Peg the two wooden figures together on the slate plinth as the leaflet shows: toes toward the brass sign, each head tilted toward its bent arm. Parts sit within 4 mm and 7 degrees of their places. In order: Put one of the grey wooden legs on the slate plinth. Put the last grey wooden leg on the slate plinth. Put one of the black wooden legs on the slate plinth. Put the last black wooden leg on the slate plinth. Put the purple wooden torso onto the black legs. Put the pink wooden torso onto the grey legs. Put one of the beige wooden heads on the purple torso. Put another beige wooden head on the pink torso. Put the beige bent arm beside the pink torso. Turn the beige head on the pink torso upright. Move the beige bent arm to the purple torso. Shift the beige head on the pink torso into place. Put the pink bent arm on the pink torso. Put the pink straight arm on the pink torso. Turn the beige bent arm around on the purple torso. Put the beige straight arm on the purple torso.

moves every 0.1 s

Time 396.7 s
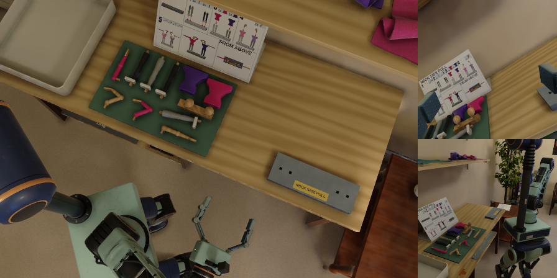C574 R519792281541506591587529459138e487700219

hold
B501499503
B505497511
B510494522
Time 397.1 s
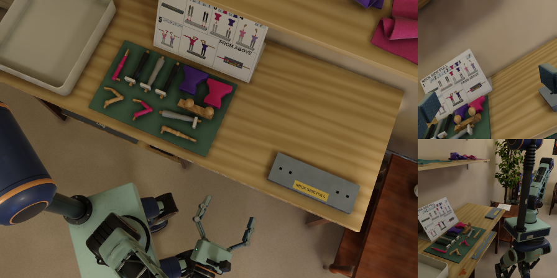C574 R520792282539506592587529461138e489700220

B516491533
B521488543
B525485552
B528483560
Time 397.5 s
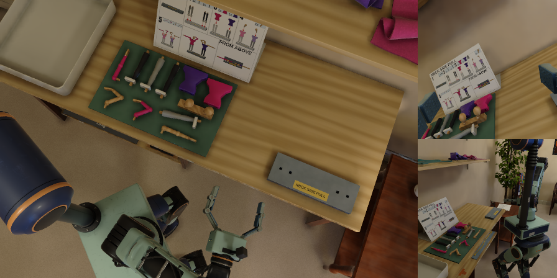C574 R527792292526506596592529474138e503700225

B531482566
B534481572
B536480576
B538480578
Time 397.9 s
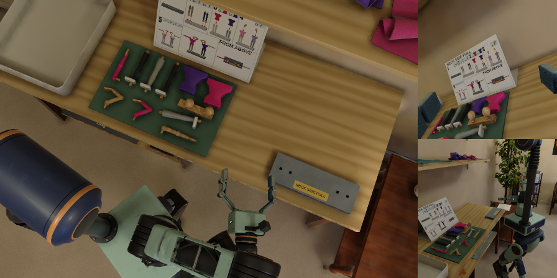C574 R533792310503506600596529495138e524700238

B538480578
B537480577
B535480575
B533482570
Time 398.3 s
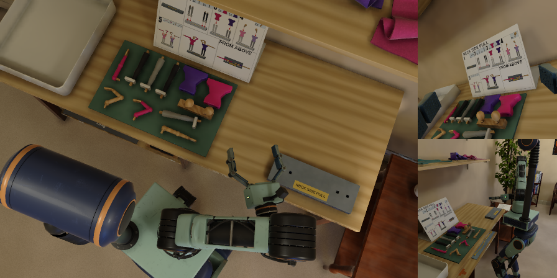C574 R536792329480506598594529517138e544700258

B531483564
B527485557
B523487549
B518489540
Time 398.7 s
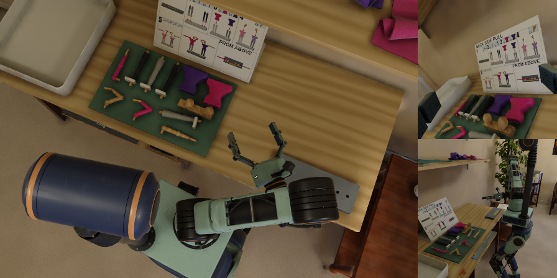C574 R535792344464506593590529533138e556700276

B514491530
B509494519
B504498508
hold
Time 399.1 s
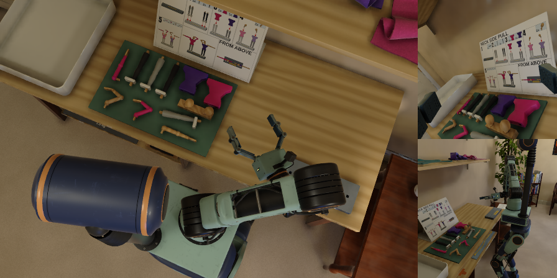C574 R535792348460506591588529537138e559700283

hold
hold
hold
hold
R497507513497499500500
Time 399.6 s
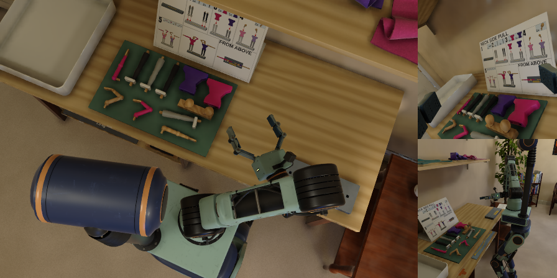C574 R535792348460506591588529537138e559700282

R494515527493498501500
R492522540489498501500
R490526548487499500500
R483528552484500499500
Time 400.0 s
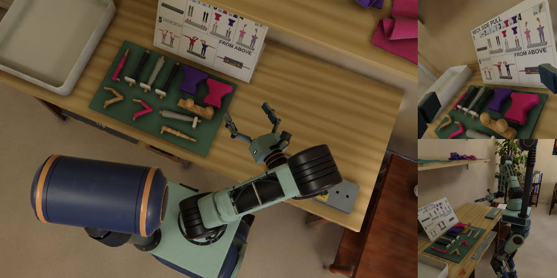C574 R531801364457518588587535535138e557701294

R477528552482502498500
R469526549481503496500
R463524546479504494482
R459522543478505492500
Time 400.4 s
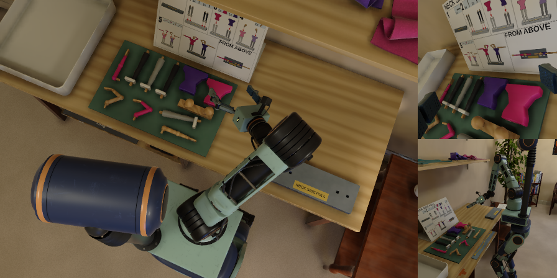C574 R519812386461544581589539522136e544697309

R456520540477506492467
R455519537477506492500
R453517535477505491473
R454516531478505492500
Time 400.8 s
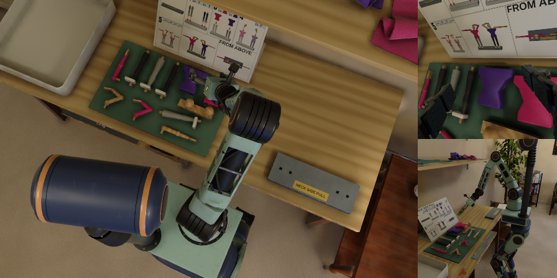C574 R500821404473572564594533503097e524693319

R456515528478505493472
R459514525479505494500
R460514524479505495473
R459515521478505496500
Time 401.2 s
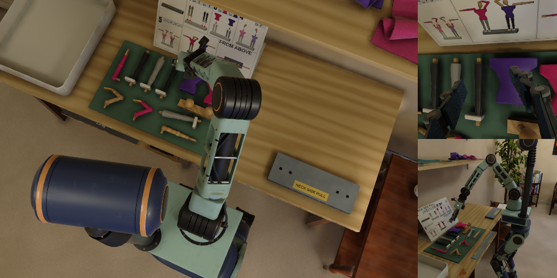C574 R481828416484591538596523486064e517701334

R460515518478506496477e489545543
R461514515477506497500e485553544
R464513513477506498500e481560542
R465513511478506499500e476566538
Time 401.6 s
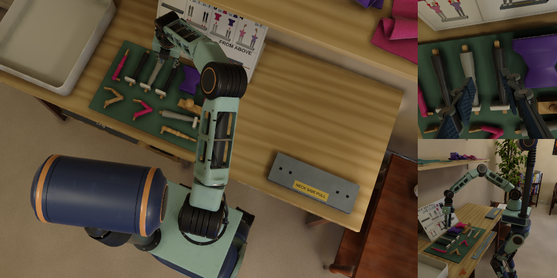C574 R464834423490599505595511471041e510725353

R471513510481505499500e468565529
R475512508485504499500e464560520
R480513506488504499500e463556512
R489516502493503499500
